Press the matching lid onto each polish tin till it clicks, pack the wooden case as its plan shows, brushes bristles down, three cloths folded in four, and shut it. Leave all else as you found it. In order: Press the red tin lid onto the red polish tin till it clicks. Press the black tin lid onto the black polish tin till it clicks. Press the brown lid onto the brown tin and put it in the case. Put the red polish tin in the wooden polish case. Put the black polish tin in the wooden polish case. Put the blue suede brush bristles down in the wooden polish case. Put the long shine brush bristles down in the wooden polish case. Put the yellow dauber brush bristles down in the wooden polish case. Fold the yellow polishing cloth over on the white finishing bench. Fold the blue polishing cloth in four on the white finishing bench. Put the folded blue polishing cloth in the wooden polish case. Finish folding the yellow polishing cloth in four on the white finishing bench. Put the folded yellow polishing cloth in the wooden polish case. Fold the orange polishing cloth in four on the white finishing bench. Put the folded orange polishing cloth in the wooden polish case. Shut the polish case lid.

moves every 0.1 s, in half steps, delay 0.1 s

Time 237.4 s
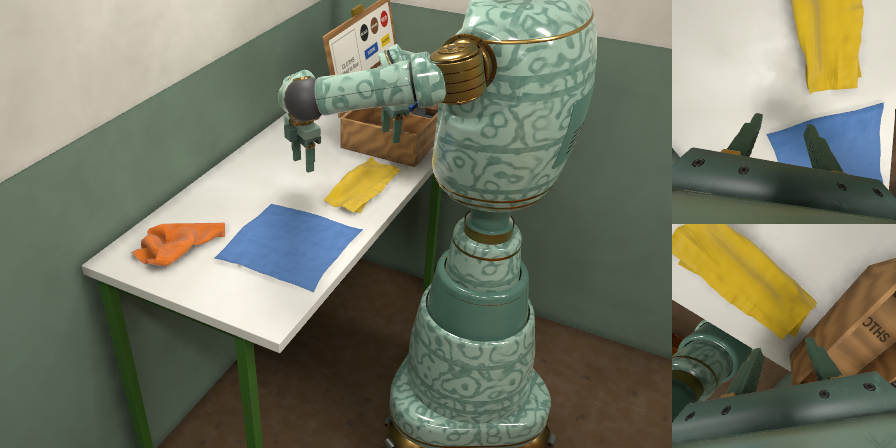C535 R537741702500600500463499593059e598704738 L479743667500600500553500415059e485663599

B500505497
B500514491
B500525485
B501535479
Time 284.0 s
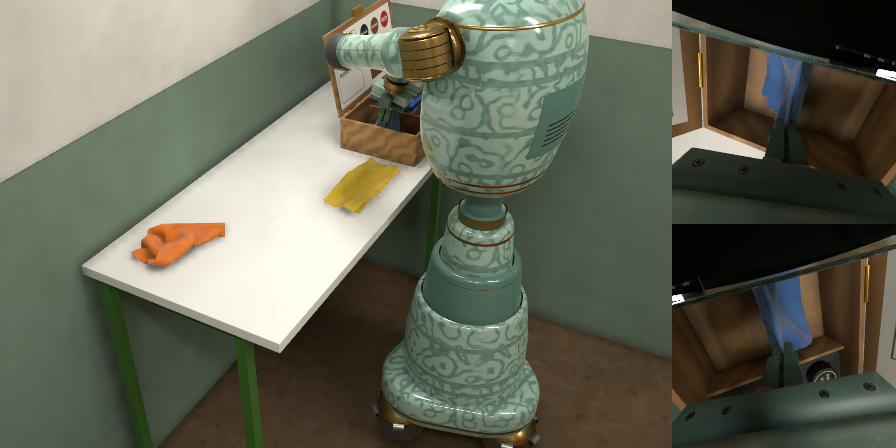C535 R544749755477597512414474545003e628696758 L534749733477596512585526455004e505667674

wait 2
R501500498 L503502497
R505504497 L505504497
R510508495 L510508495
R514512493 L512512492
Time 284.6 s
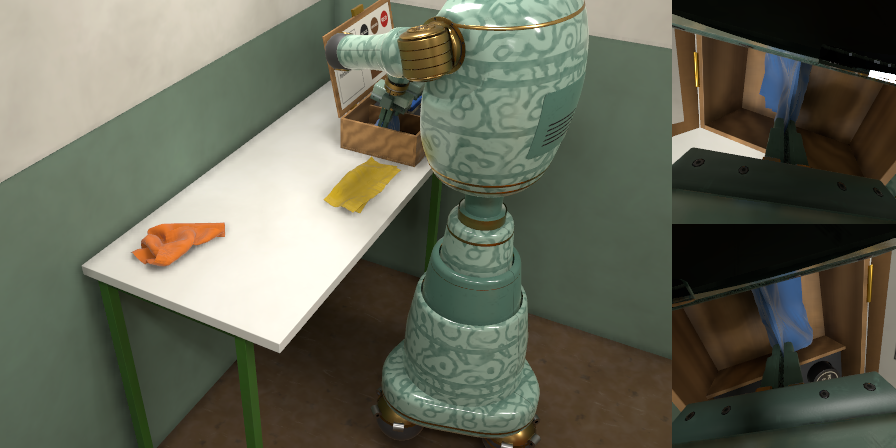C535 R545750754477597512414474545003e629697758 L534750732477597512585526455004e505668674

R515514492 L516516490
R518516489 L518518489
R519518490 L518518489
R519518490 L518518489
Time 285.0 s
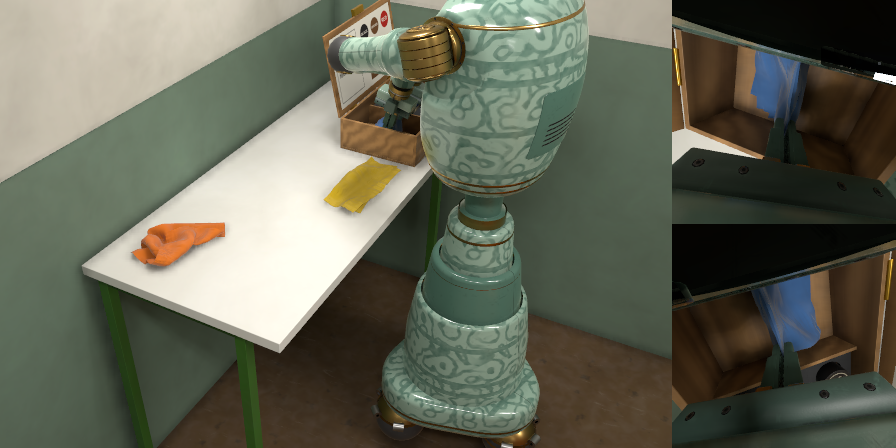C535 R548753753477597512414474545003e632698757 L537753730477596512585526455004e507670674

R519518490 L519518490
R519518490502502501500 L519518490
R519518490 L518518489
R519518490 L518518489
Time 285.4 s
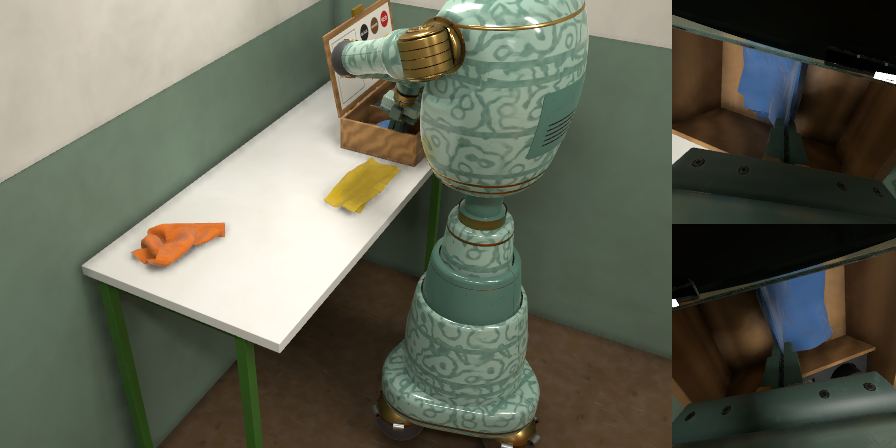C535 R551757751477597512415474546003e636699756 L541757729477597512585526455004e509673674

R516516490 L516516490
R515514492 L513514490
R510510495 L511510493
R505506497 L507506495
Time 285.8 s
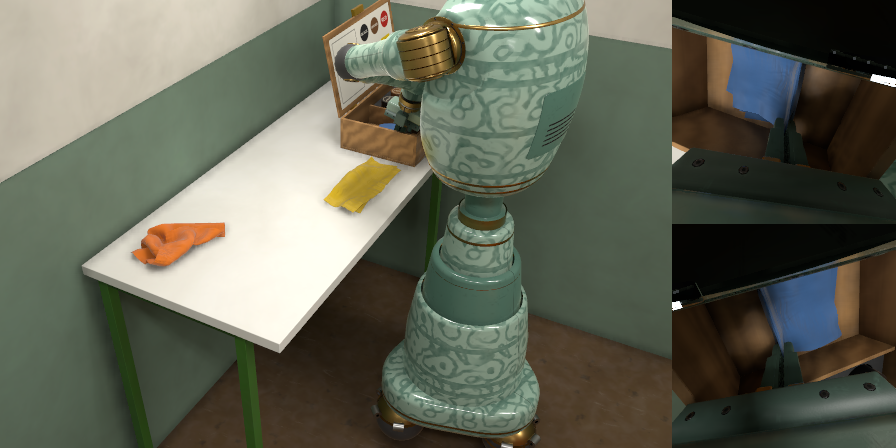C535 R555760749477596513415474546003e639699755 L545761727477596512585526455004e511675674

hold
hold
hold
R504500498498500499500 L503500500498500499500
R507500498 L505500497
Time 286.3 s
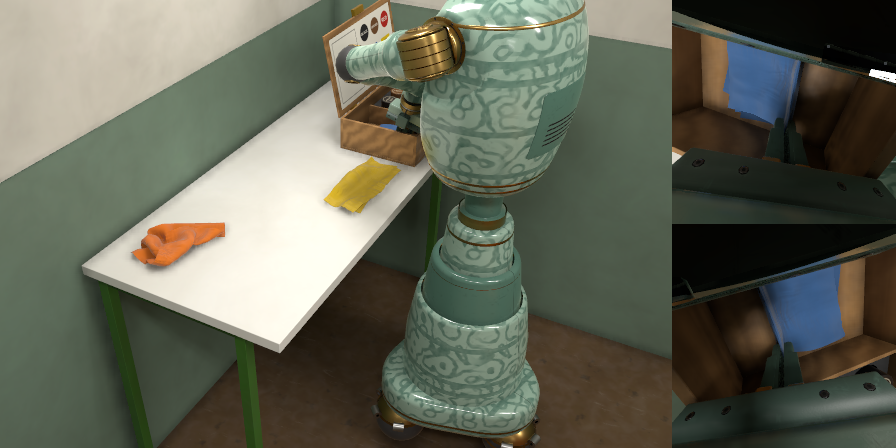C535 R555761749477597512415474546003e639699754 L545761726477597512585526455004e511676674

R511500496498500496500 L510502495497500495500
R514502493497500492500 L512502495495502493500
R515502495497500492500 L515502495495500493500
R515502495495500493500 L516502493497500492500
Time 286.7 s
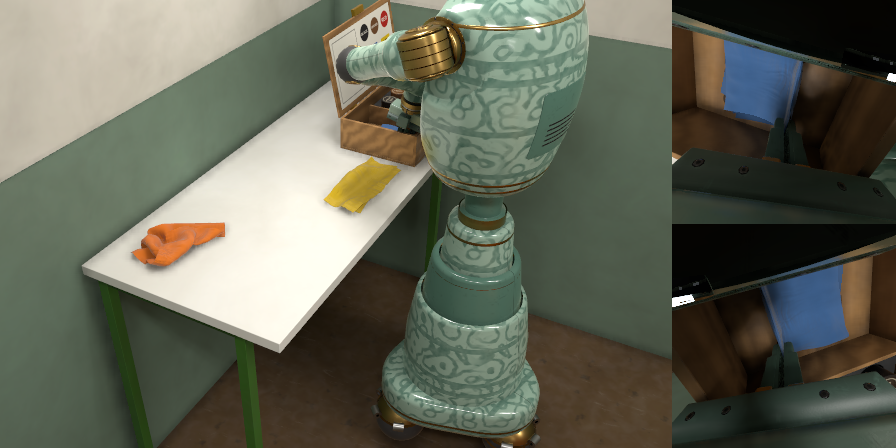C535 R558761748482598510414479546003e639699755 L547762726481598509586521454004e512676674

R512502495497500495500 L512502495
R508502497498500496500 L507502495498500496500
hold
L500500500
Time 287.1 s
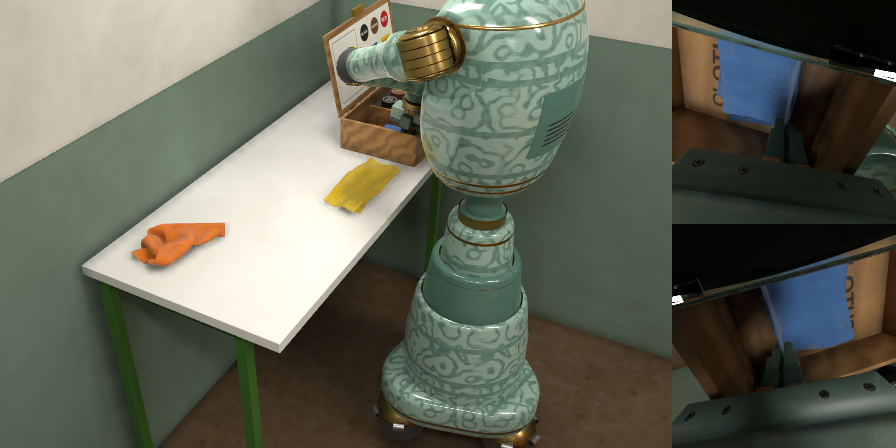C535 R560762747484598508413482547003e639699755 L549762725485599508587517454004e512677674

R500498500
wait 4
R498498499
hold
hold
hold
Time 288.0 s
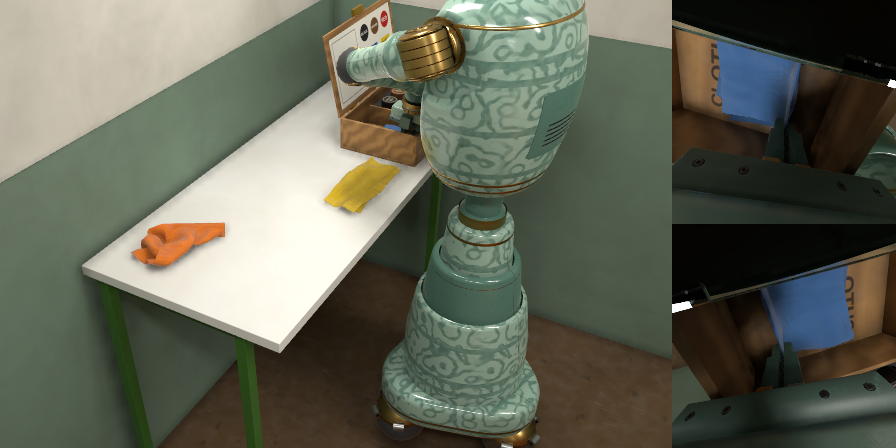C535 R559762747484598508413482547003e639699755 L549762725485599508587517454004e512677674

R501500498500500500515 L501498498500500500514
hold
hold
L500500500
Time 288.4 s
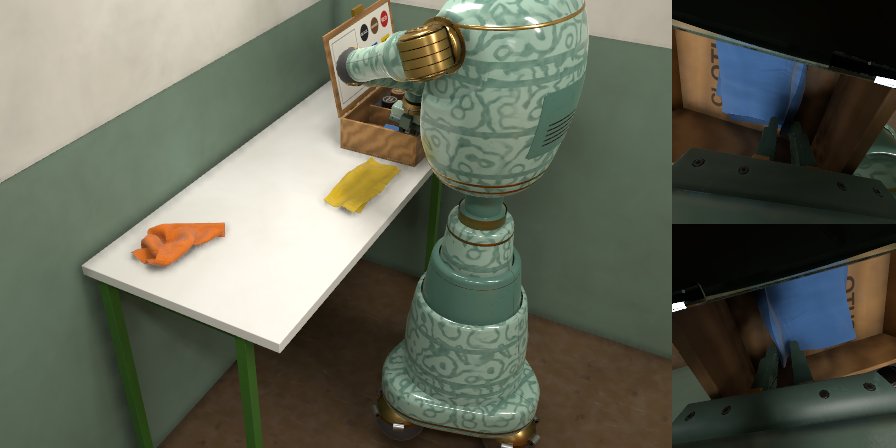C535 R560762747484598508413482547018e639699755 L549762725485599508587517454018e512677674

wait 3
R501494498498500499500 L503494497498500499500
R504488498498498496500 L504488495497500497500
R510476498497498492500 L508478494497500495500
R512468495495500490500 L512468492497500492500
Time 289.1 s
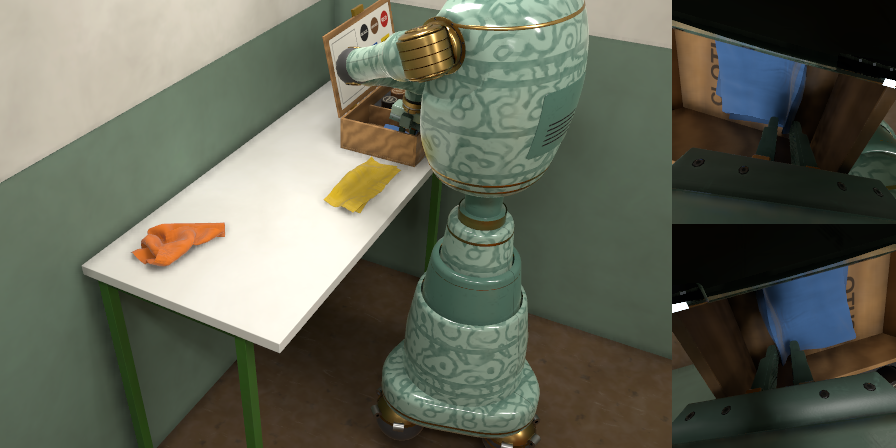C535 R560760747486599507413485546018e639698756 L550760724486599507587515453018e511676674

R512458492495500490500 L512458492495500490500
R509452492495500490503 L509452492495500490504
R505450494495500490500 L504448493495500490500
R500450494495500490503 L500448494495500490505
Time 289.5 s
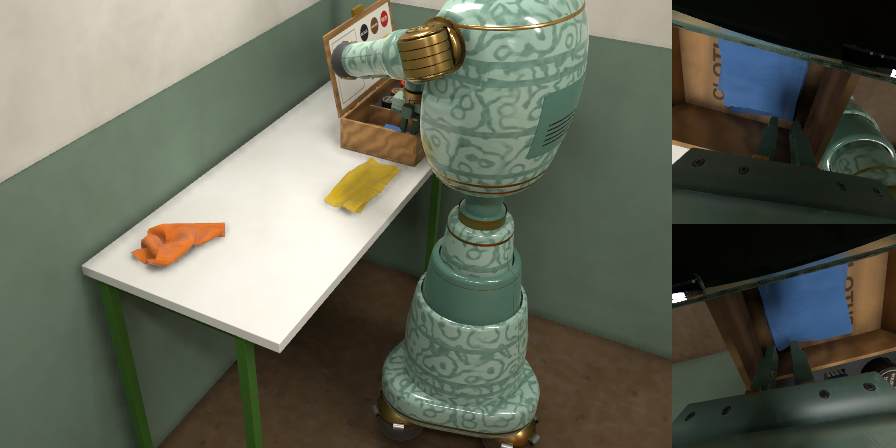C535 R562751745493600504412492547021e637694760 L552752723493600504588508453022e506671673

R497448495497500492500 L497448495497500492500
R494448492495500493503 L497450492497500492503
R492454485497500495500 L492454482497500495500
R487460473497500495504 L488460474495502496504
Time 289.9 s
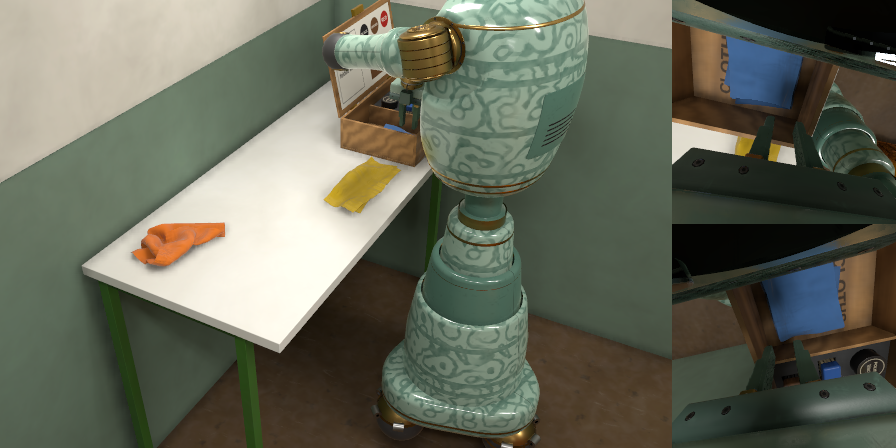C535 R561740744499600501412499547027e632689764 L551740721499600501588501453027e501665672

R481470463 L482470466
R478478461498500499503e460502497 L478478461498500499503
R478482461 L478482461
R482484466 L482486466
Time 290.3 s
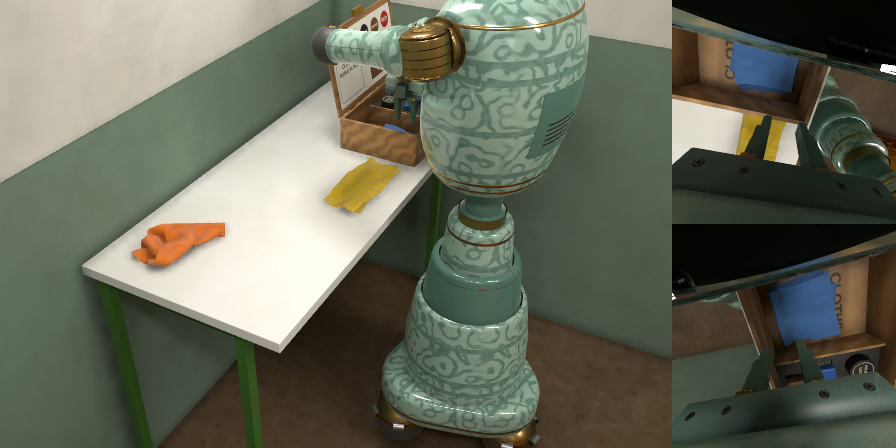C535 R558735737500600500412500547034e624689764 L547735714500600500588500452034e494661667

R487488476 L488490477
R492494485 L495494485
L498496493
hold
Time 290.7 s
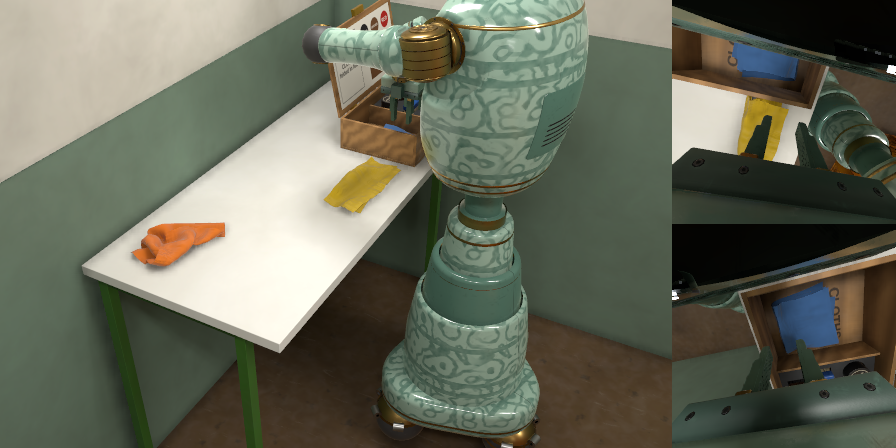C535 R555733732500600500412500547034e620688764 L545733710500600500588500452034e491659665

R501500498 L498500499
hold
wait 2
B499503500
B496512500
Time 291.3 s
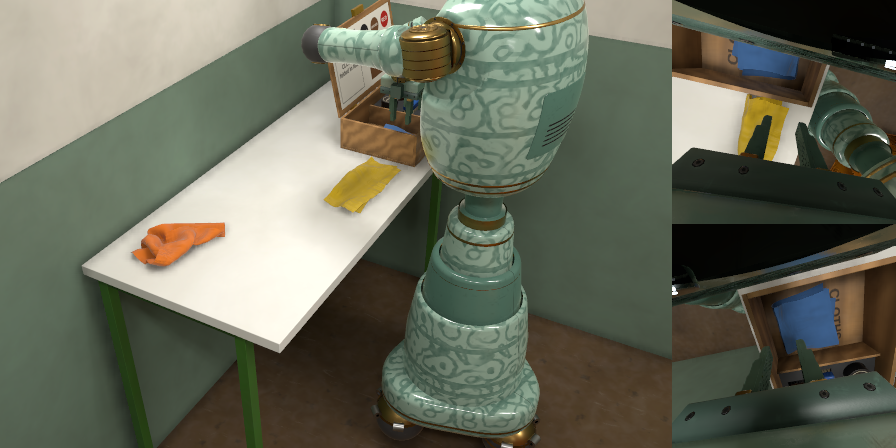C535 R555733732500600499412500547034e620688764 L545733709500600499588500453034e491659665

B493524500
B490532500
B490531501
B493522501
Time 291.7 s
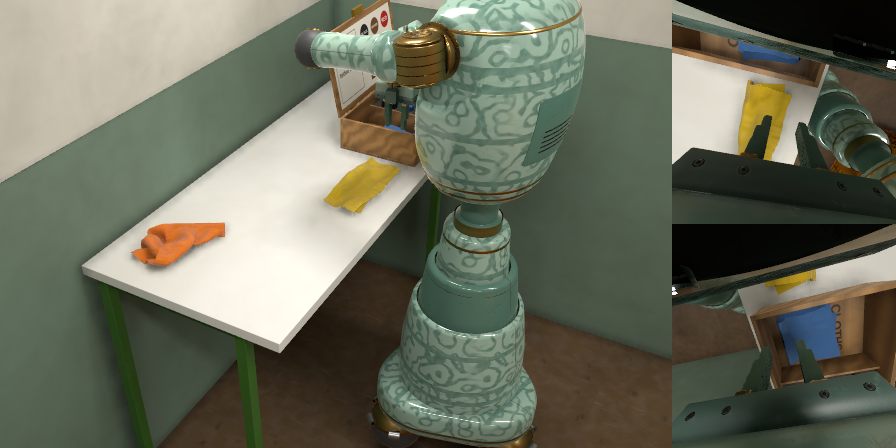C535 R550733721500600500412500547034e615688753 L539733698500600500588500453034e486659654

B497510500
hold
hold
hold
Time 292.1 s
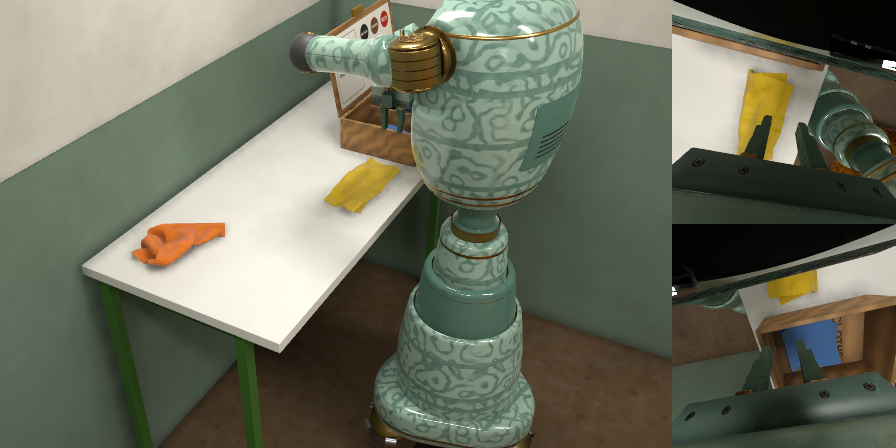C535 R549733719500600499412500547034e614688751 L539733697500600499588500453034e485659652

hold
hold
hold
hold
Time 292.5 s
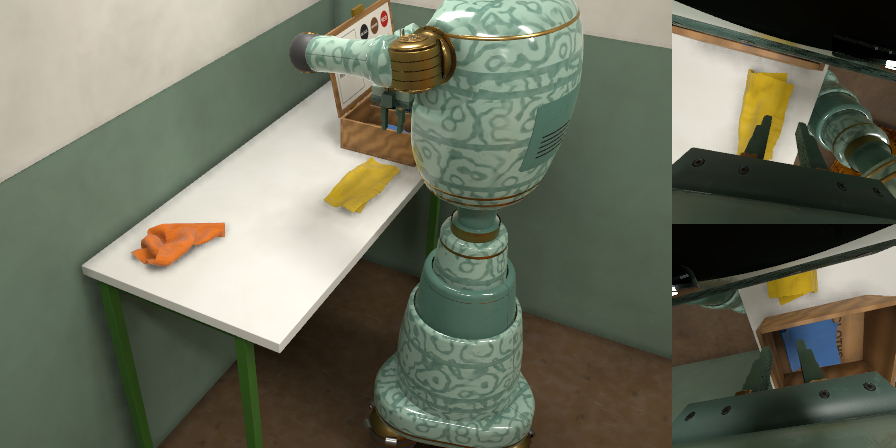C535 R549733719500600499412500547034e613688751 L538733696500600500588500453034e485659652

hold
hold
L498500496500496500500
L498502493500490500503
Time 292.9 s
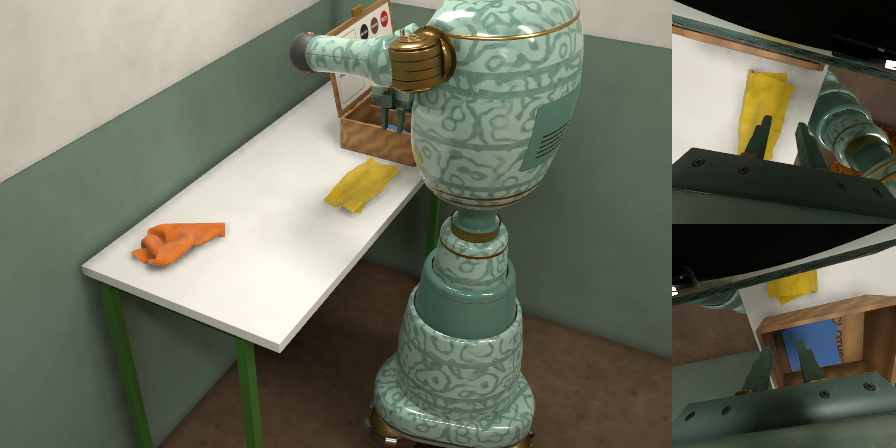C535 R549733719500600499412500547034e613688751 L538733696500600500588500453034e485659652

L495504485500482500500
L493506478500474500500
L489508472500468500500
L486510470500464500500
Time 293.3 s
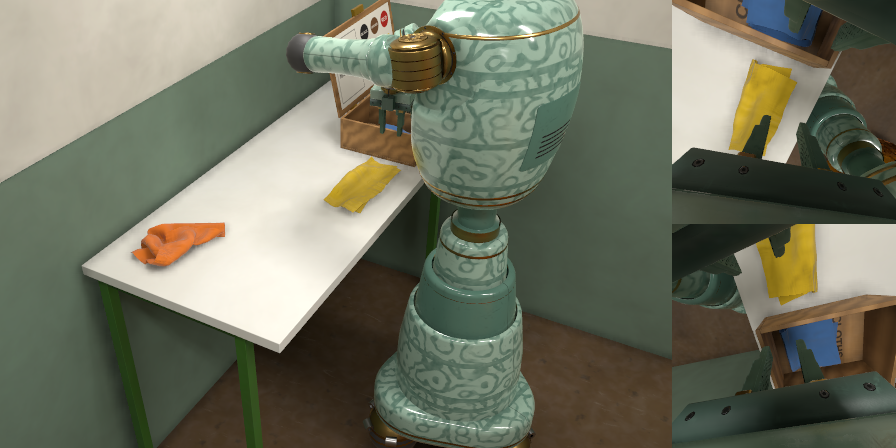C535 R549733719500600499412500547034e613688751 L537735692500600500595500469037e482659649

L486512470500462500500
L488512468500460500503
L489512470500460500500
L489514472500460500500
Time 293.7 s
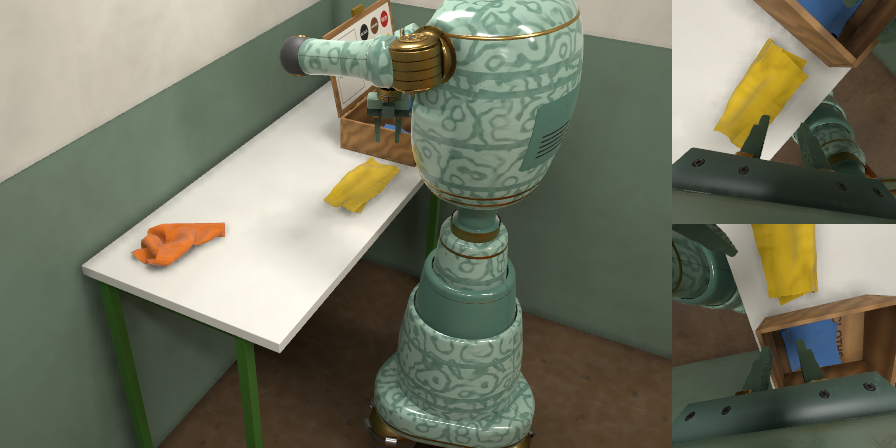C535 R549733719500600499412500547034e614688751 L534738685500600500600500501040e479659645

L492518475500460500500
L493520478500462500500
L493518481500462500500
L495518485500460500500
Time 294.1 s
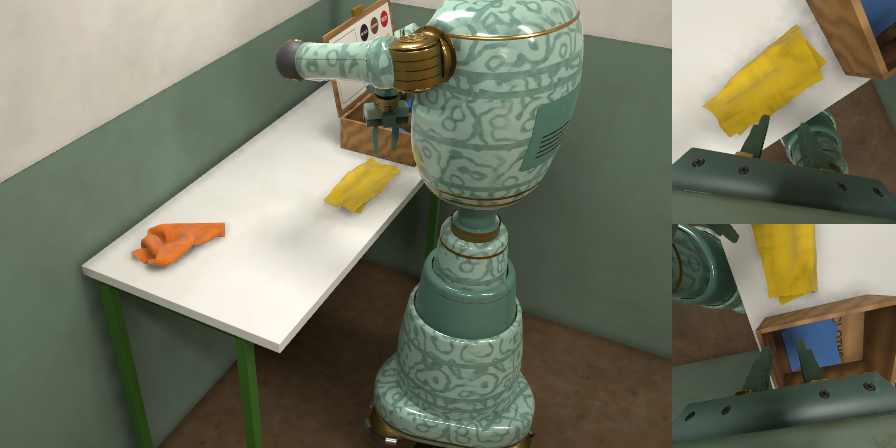C535 R549733719500600499412500547034e614688751 L532741681500600500596500529040e477661642

L496522486500460500500
L497524485500462500500
L496522486500462500500
L496522486500462500500
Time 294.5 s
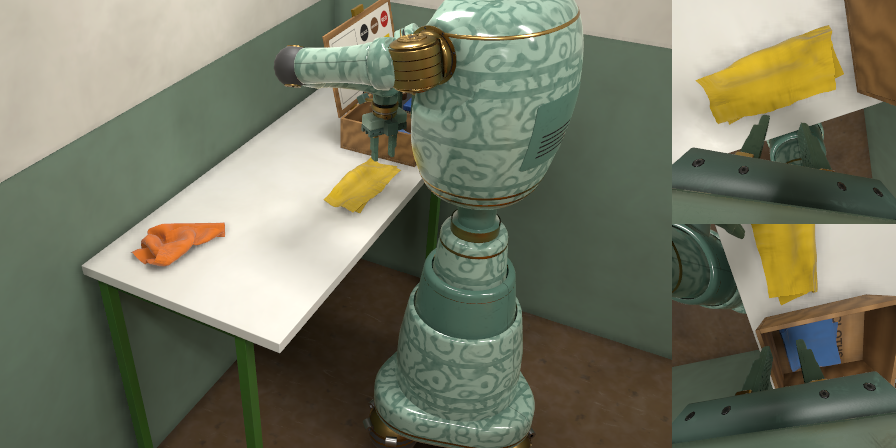C535 R549733719500600499412500547034e613688751 L531746678500600500585500552040e476664640

L496524486500460500500
L498526487500460500500
L498524487500460500500
L498524487500462500500
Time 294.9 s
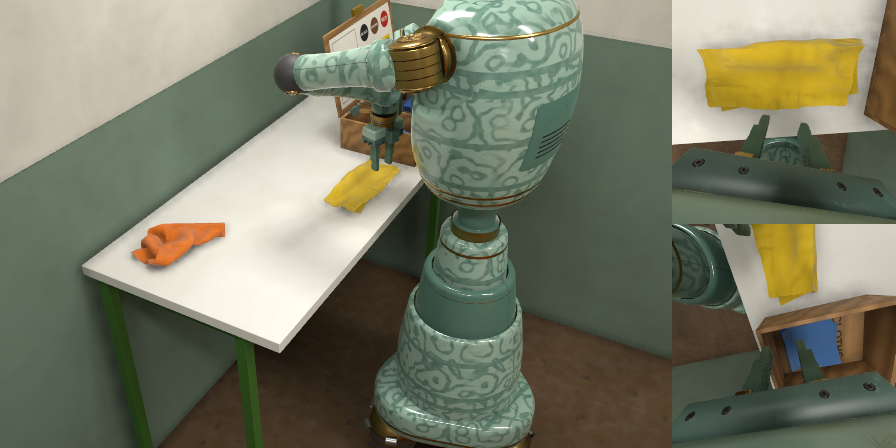C535 R549733719500600499412500547034e613688751 L531751676500600500567500574040e476667637

L496522489500466500500
L496518489500470500500
L498512493500478500500
L500508494500488500500
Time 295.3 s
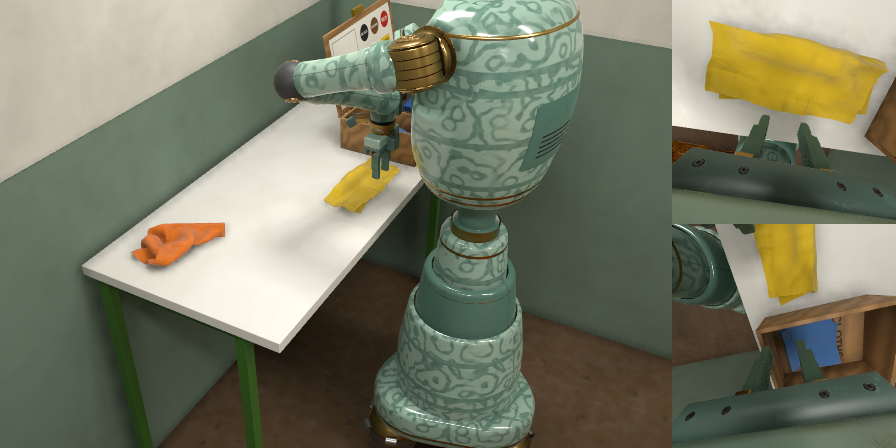C535 R549733719500600499412500547034e613688751 L530755674500600500548500588040e476671635

L500504497500494500500
hold
hold
L501504498
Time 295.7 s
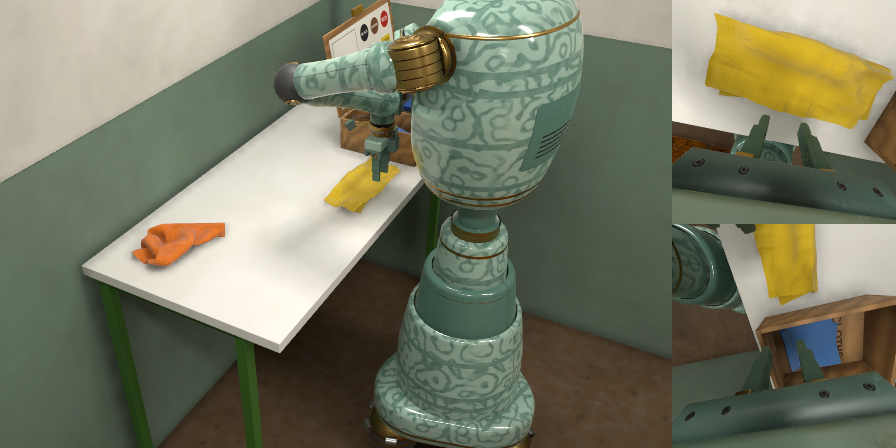C535 R549733719500600499412500547034e613688751 L530756673500600500547500588040e476671635

L501512498500502500500
L501524498500504500500
L503534500
L504538498502504501500
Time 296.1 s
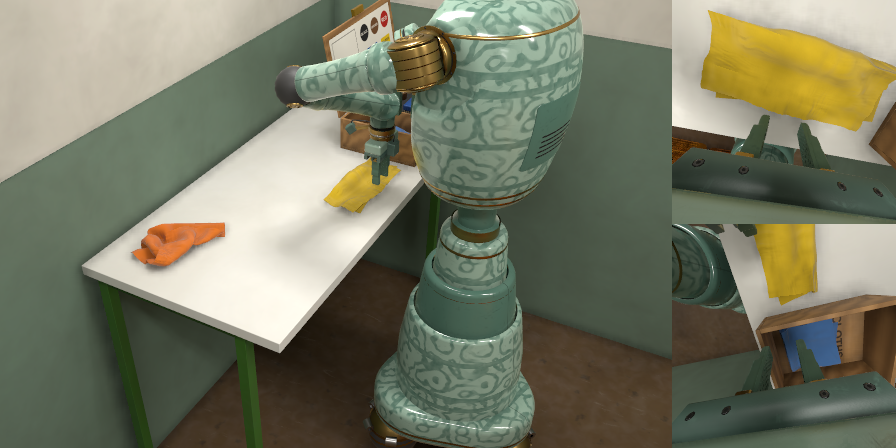C535 R549733719500600499412500547034e613688751 L530761673500600500548500587040e478674635

L501538498502504501500
L501528498
L501518498501502498500
L500508500
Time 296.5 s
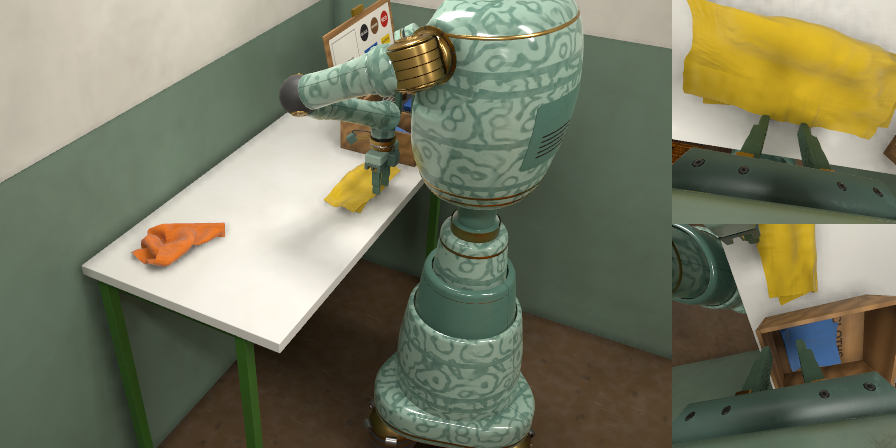C535 R549733719500600499412500547034e613688751 L531766673500600500550500586040e479678634

hold
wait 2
L501500498
L501502498
L501504498
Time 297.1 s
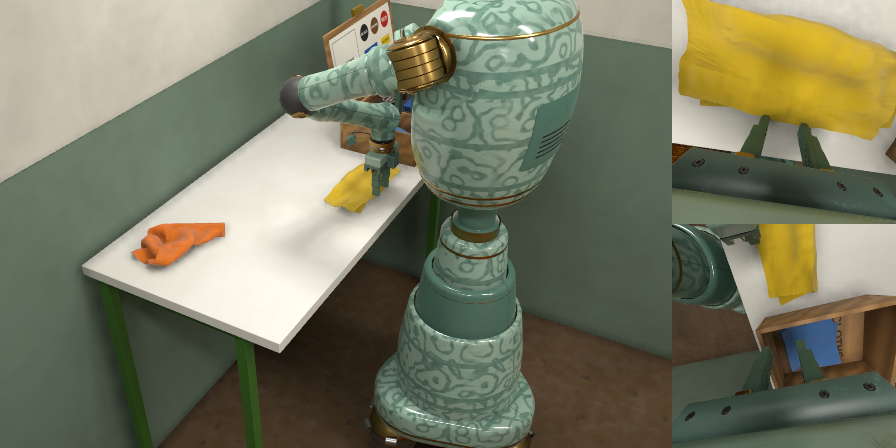C535 R549733719500600499412500547034e613688751 L531767673500600501550499586040e479679634

L500506500
L500506500
L500504500
L500504500
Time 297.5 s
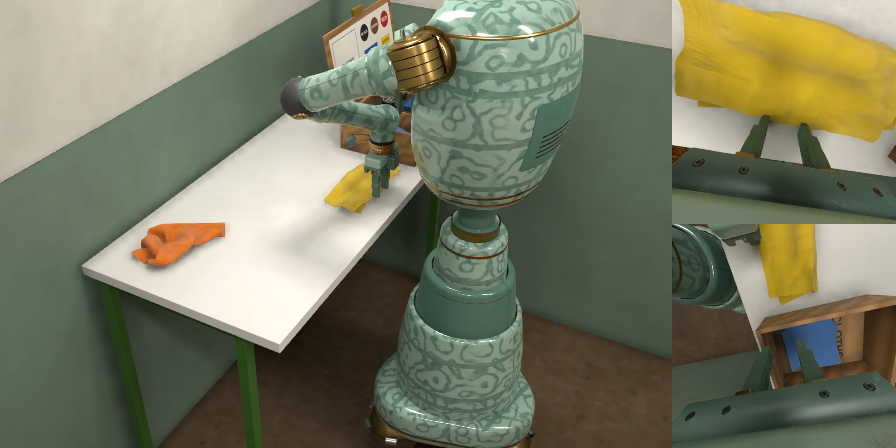C535 R549733719500600499412500547034e613688751 L530768673500600501550499586040e480680633

L500504500500500500497
L501504498500500500509
L501506498
hold
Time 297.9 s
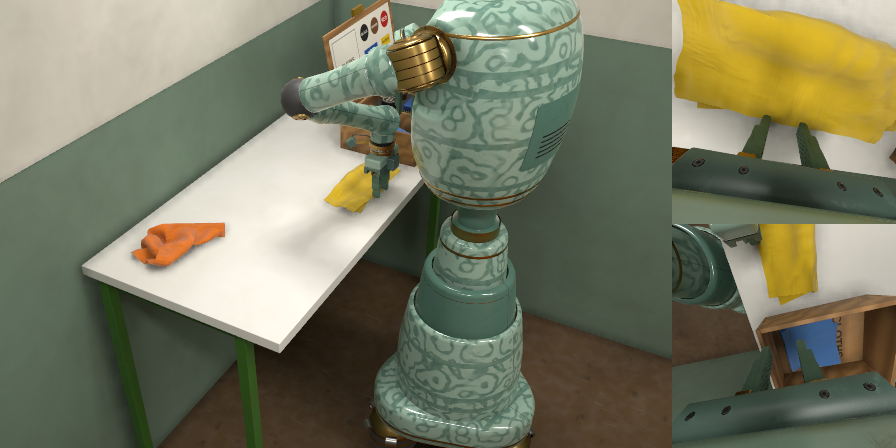C535 R549733719500600500412500547034e613688751 L531769673500600501550500586039e480680633

hold
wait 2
L501504498500500500495
hold
hold
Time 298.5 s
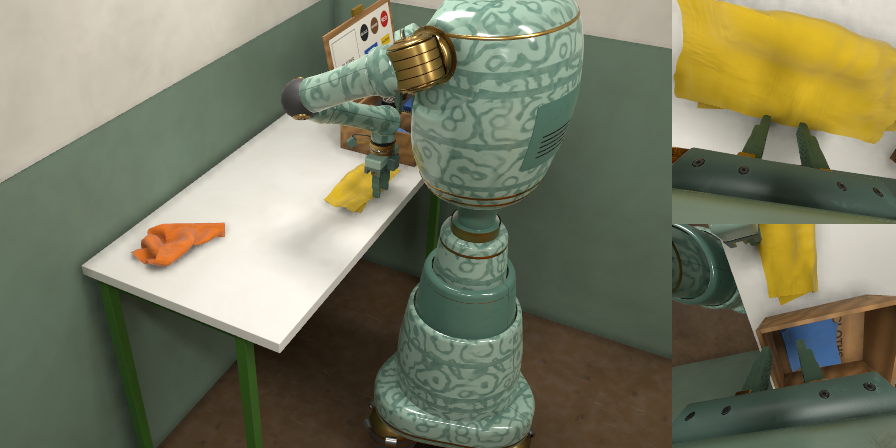C535 R549733719500600499412500547034e613688751 L531769673499600500551500586034e480680634

hold
L500504500500500497497
hold
L498504499500500500500
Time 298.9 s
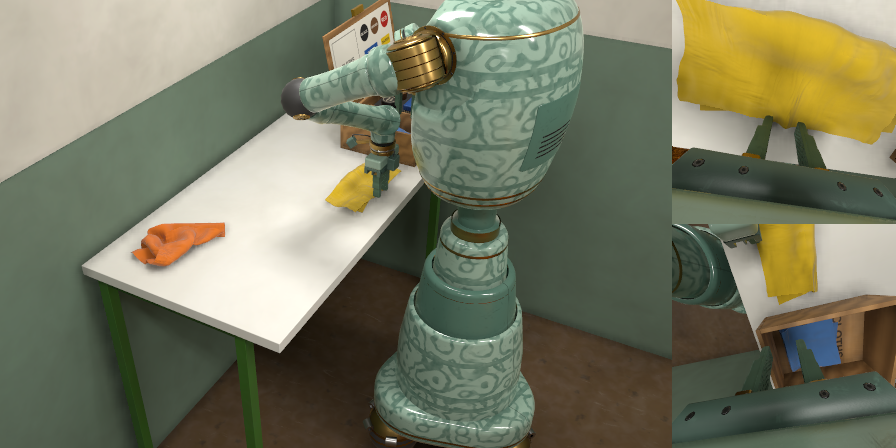C535 R549733719500600500412500547034e613688751 L531769673500600500551500586032e480680634

hold
L500504500500500500495
hold
hold
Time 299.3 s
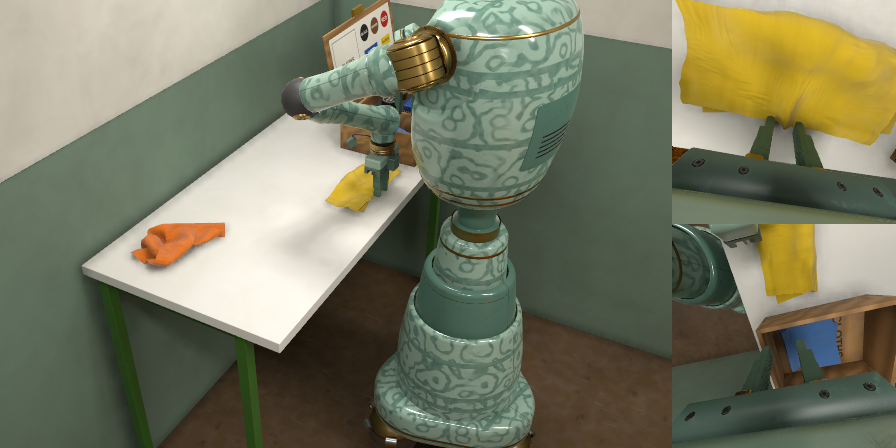C535 R549733719500600500412500547034e613688751 L531769673500600500551500586027e480680634

hold
L501504498500500500496
hold
hold
hold
